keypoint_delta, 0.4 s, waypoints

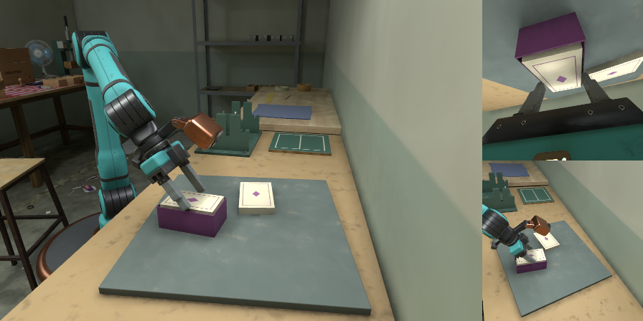R -111 330 613, 57 80 -18, 29 0 96, 71. Camera 421, 0 37 93, 100 0 0

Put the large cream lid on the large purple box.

R500500500497500490503500511
